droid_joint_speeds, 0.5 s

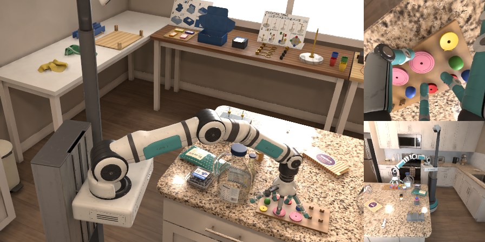R joints -25 68 55 0 57 -55, 697 300 49, 0 0 -100, 17 98 0, 64, tips 0 -40 147, 113 -37 129, 23 32 146, -24 32 146, -111 -36 131. Torso joints 845. Base. Camera 443 -981 1204, -12 84 -52, 98 17 4

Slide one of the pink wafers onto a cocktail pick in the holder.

[0.01, 0.11, -0.09, -0.02, -0.01, 0.00, 0.60, 0.000, 0.000, 0.000, 0.000, 0.000, 0.000, 0.000, 0.000, 0.000, 0.000, 0.000, 0.000, 0.000, 0.000, 0.000, 0.000, 0.000, 0.000, 0.000]
